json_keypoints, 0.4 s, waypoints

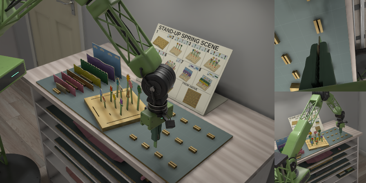R 944 -92 70, 0 0 -100, -47 -88 0, 2. Base. Camera 1149 -917 806, -27 80 -53, 95 32 1
{"arm": {"points": [944.2, -92.0, 189.7, 949.5, -82.5, 69.7, 939.0, -102.0, 69.7]}, "base": [0.0, 0.0, 0.000]}

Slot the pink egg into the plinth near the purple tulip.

{"arm": {"points": [806.1, -10.4, 236.3, 812.4, -2.5, 116.3, 799.8, -18.0, 116.3]}, "base": [0.0, 0.1, 0.000]}
